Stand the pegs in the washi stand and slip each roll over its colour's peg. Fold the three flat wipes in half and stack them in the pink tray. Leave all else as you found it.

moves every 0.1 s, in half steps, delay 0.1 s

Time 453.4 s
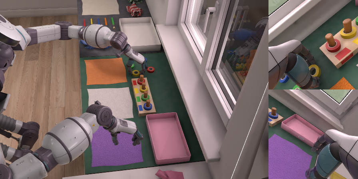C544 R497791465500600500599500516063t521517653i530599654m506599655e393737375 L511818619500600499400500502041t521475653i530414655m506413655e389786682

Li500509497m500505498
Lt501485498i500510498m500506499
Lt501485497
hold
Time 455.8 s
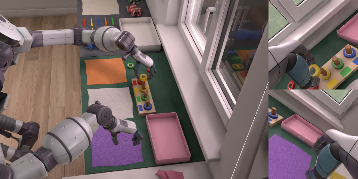C544 R497791464500600500599500516063t521517653i530599654m506599655e393736375 L521792578500600501400500505039t522473653i530415655m506413655e421781657

L501520490
L500514500500500500500
hold
hold
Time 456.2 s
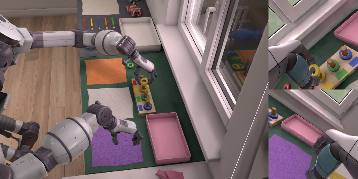C544 R497790465500600500599500516063t521517653i530599654m506599655e393736375 L522796575500600501400500505039t522473653i530415655m506413655e421782656

hold
L498502501501500498500
L498504501503500497500
L498508501
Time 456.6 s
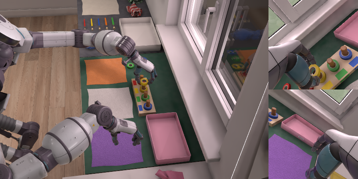C544 R497791465500600500599500516063t521517653i530599654m506599655e393736375 L521796575501600502400501506039t522473653i530415655m506413655e421782656

L500512500
L500514500
L500514500
L500514500
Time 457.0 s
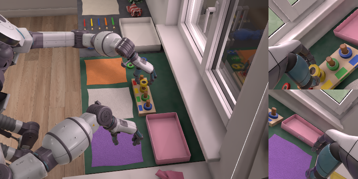C544 R497791465500600500599500516063t521517653i530599654m506599655e393736375 L521798575502600502400501506039t522473653i530415655m506413655e420784656

L500518500
L500522500t502485498i499510498m501506498
L500526500
L500522500
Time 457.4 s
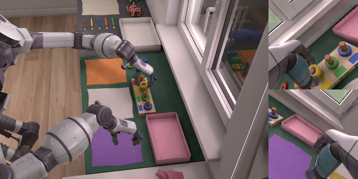C544 R497791465500600500599500516063t521517653i530599654m506599655e393736375 L521803575501600502400501506039t522474653i530415655m506414655e419786656

L500518500e496502505
L500514500
L500510500
L500506500
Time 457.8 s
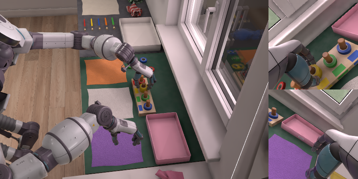C544 R497791465500600500599500516063t521517653i530599654m506599655e393737375 L521806575501600502400501506039t522474654i530415655m506414655e418786657

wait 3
Lt500492499i499505499m500503499
Lt501500500i500501500m500501500
Lt500501500i500499500m500499500
hold
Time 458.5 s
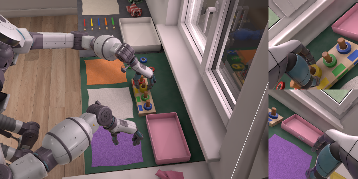C544 R497791465500600500599500516063t521517653i530599654m506599655e393737375 L521807575501600502400501506042t523476654i530414655m506413655e418787657

Lt499500500i500499500m500498500
Lt500501500i500499500
Lt500504500i500495500m500494500
Lt500507499i500490499m500492499
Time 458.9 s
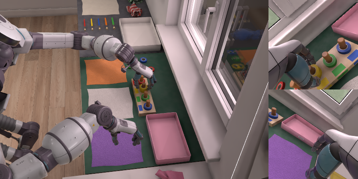C544 R497791465500600500599500516063t521517653i530599654m506599655e393737375 L521807575501600502400501506046t522477654i530411655m506410655e418787657

Lt499508499i500489499m500491499
Lt499504500i500493500m500494500
hold
hold
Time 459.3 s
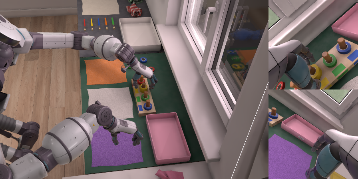C544 R497791465500600500599500516063t521517653i530599654m506599655e393737375 L521807575501600502400501506063t522484654i530401655m506401655e418787657

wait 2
L500490500
L500478500
L500462500
L499450502
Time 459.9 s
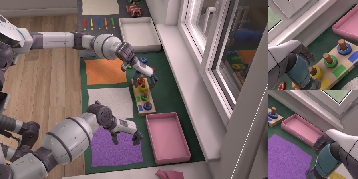C544 R497791465500600500599500516063t521517653i530599654m506599655e393737375 L521802575502600502400501505062t522484654i530401655m506401655e419785657

L496442513500504500500
L491444529500510500500
L486462554500518500500e471476546
L479486575499524502500e452484563
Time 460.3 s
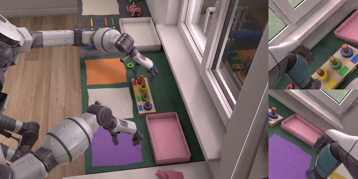C544 R497791464500600500599500516063t521517653i530599654m506599655e393737375 L520791581502600503401502513062t522484654i530401655m506401655e417780662

L476500587498526501500e440492565
L476502587498526501500e439494561
L476502585498526501500e441492555
L476504585499526504500e444488552
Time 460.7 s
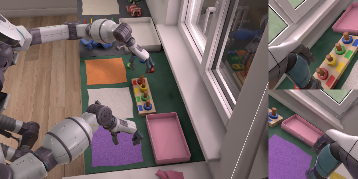C544 R497791465500600500599500516063t521517653i530599654m506599655e393736375 L514792600502600501405501532062t521484654i530401655m506401655e405778675

L476502585499526502500
L476500585498524501500
L476500585498524501500
L477502583499526502500
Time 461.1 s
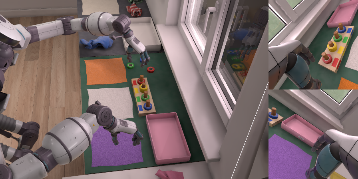C544 R497790465500600500599500516063t521517653i530599654m506599655e393737375 L509792618501600501413501549062t521484654i530401655m506401655e393776684

L475510580499528504500
L475518576499526502500
L475540561499524502500
L476558545499524502500
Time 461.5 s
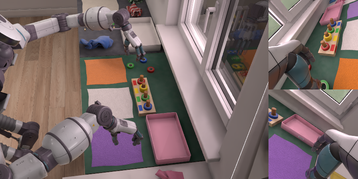C544 R497790465500600500599500516063t521517653i530599654m506599655e393737375 L504796633501600500424501565062t521484654i530401655m506401655e384775689

L483564528499518502500
L491556516500510500500e482510505
L498542508e491506501
L501528502e498504499
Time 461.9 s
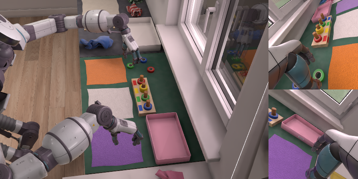C544 R497790465500600500599500516063t521517653i530599654m506599655e393736375 L501808638501600500431501572062t521484654i530401655m506401655e380778690

hold
L502504501
L500500500
hold
hold
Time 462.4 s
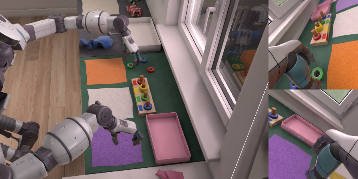C544 R497791465500600500599500516063t521517653i530599654m506599655e393736375 L501810638501600500430500572062t521484654i530401655m506401655e380778690

L500508500
L502516501
L502520501
L500520500
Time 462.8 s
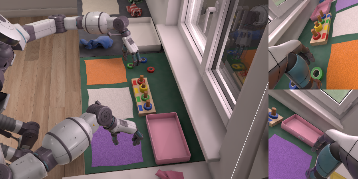C544 R497791465500600500599500516063t521517653i530599654m506599655e393736375 L502812638501600500430501572062t521484654i530401655m506401655e380779690

L498520499
L500520500
L500518500
L500516500
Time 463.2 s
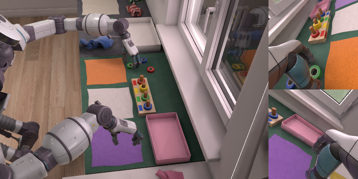C544 R497790465500600500599500516063t521517653i530599654m506599655e393736375 L502816638500600500430500572062t521484654i530401655m506401655e379781690

L500510500
hold
hold
Lt500496500i500502500m500502500
Lt500493500i500505500m500505500
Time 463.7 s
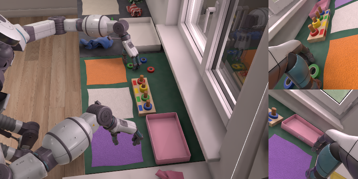C544 R497791465500600500599500516063t521517653i530599654m506599655e393736375 L502818638501600500430501572061t522483654i530401655m506401655e379781690

Li500505500m500505500
Lt500495500i500505500m500505500
Lt500496500i500506500m500505500
Lt500496500i500506500m500505500
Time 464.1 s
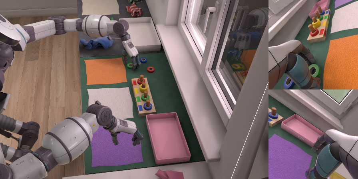C544 R497790465500600500599500516063t521517653i530599654m506599655e393736375 L502818638501600500430501572048t522476654i530408655m506408655e379781690

Lt500496500i500506500m500505500
Lt500495500i500506500m500505500
Lt500500499i500506500m500501500
Lt500496499i500503499m500501499
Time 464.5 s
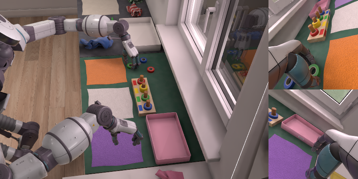C544 R497791465500600500599500516063t521517653i530599654m506599655e393736375 L502818638501600500430501572042t522475654i530413655m506412655e379781690

Lt500490498i500505498m500502499
Lt501484497i500507498m500504499
Lt501484497i499509498m500505499
hold
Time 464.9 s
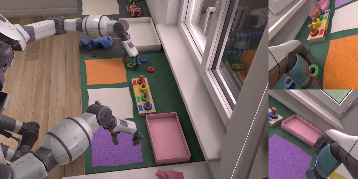C544 R497790465500600500599500516063t521517653i530599654m506599655e393736375 L502818638501600500430501572039t521473653i530414655m506412654e379781690

hold
L500490500i500509498
L500480500
L500466500
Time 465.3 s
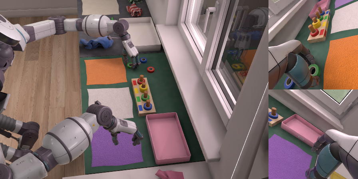C544 R497791465500600500599500516063t521517653i530599654m506599655e393736375 L502816638501600500430501572039t521473653i530414654m506412655e379781690

L501454498
L505440491500498500500
L510432480500494500500
L517434465499486502500
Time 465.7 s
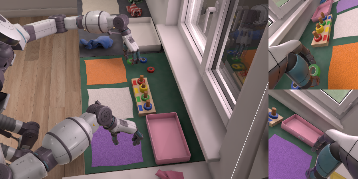C544 R497790465500600500599500516063t521517653i530599654m506599655e393736375 L502804636501600500429501570039t521473653i530414654m506412655e382778690

L523440453499480502500e535482488
L524450442502478501500
L524458436502478501500
L524474428500480500500
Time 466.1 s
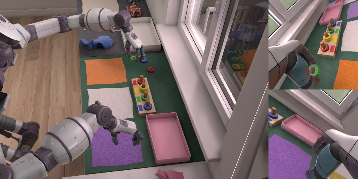C544 R497790465500600500599500516063t521517653i530599654m506599655e393736375 L507793624499600500419499558039t521473653i530414654m506412655e391775686

L522488423501482498500
L520498420501482498500
L520500420501482498500
L520500420501482498500
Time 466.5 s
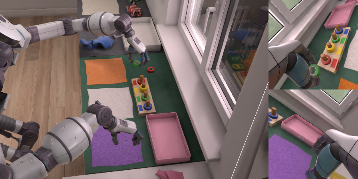C544 R497790465500600500599500516063t521517653i530599654m506599655e393736375 L512791607500600500412500547039t521473653i530414654m506412655e400777679

L520500420501482498500e543506463
L518502420501482498500e543504461
L518502420501484498500e544506457
L518502420501484498500e546508451
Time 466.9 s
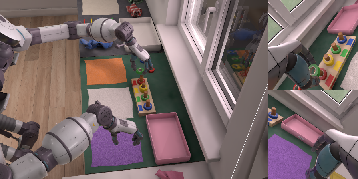C544 R497791465500600500599500516063t521517653i530599654m506599655e393736375 L516791590500600501406500535039t521473653i530414654m506412655e410778670

L521502419501482498500e547508448
L521500419501482498500e548506446
L520500420501482498500e547506443
L518502422501484498500e543504440
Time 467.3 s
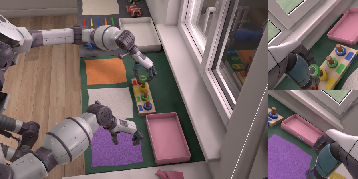C544 R497791465500600500599500516063t521517653i530599654m506599655e393737375 L521792573501600501402501521039t521473653i530414654m506412655e421780658

L517502426501484498500e541502441
L515504438501486498500
L513510452501490498500
L506516473501494498500
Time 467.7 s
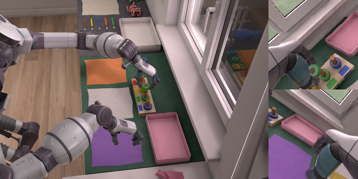C544 R497791464500600500599500516063t521517653i530599654m506599655e393737375 L524793559502600501401502511039t521473653i530414654m506412655e428780647

L501520490
hold
L499504502
hold
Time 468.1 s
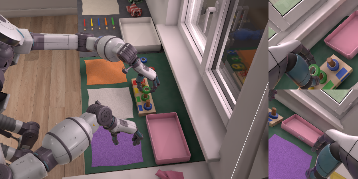C544 R497790465500600500599500516063t521517653i530599654m506599655e393736375 L524795558502600501401502510039t521473653i530414654m506412655e428782646

hold
L498504499
L496508499502502501500
L498510499
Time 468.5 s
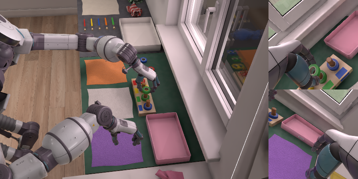C544 R497791465500600500599500516063t521517653i530599654m506599655e393737375 L524796558502600502401502511039t521473653i530414654m506412655e428782646

L500510500
L500512500
L500514500
L500516500
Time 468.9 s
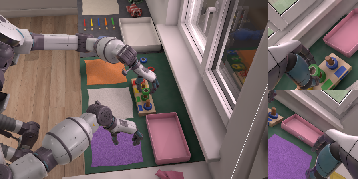C544 R497791465500600500599500516063t521517653i530599654m506599655e393737375 L524799558502600502401502511039t521473653i530414654m506412655e428783646

L500518500
L500522500
L500524500
L500522500
